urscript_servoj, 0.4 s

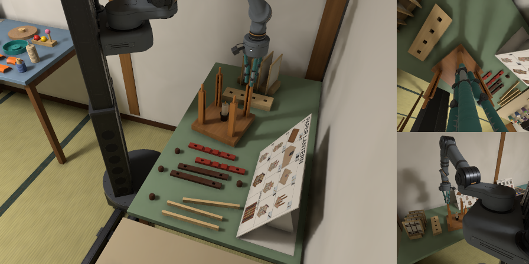R joints 4 26 48 105 -8 32 -86, 540 -204 234, 0 0 -100, 74 -68 0, 22. Torso joints 916. Base. Camera 46 -1245 999, 18 70 -69, 97 -24 0
servoj([0.0760, 0.4605, 0.8363, 1.8248, -0.1420, 0.5535, -1.5034])
rq_move(210)
set_torso([0.916])
set_base([0.000, 0.000, 0.0000])

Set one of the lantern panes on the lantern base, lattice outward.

servoj([0.0786, 0.4396, 0.7042, 1.8340, -0.1813, 0.6944, -1.5061])
set_base([0.000, 0.000, 0.0001])
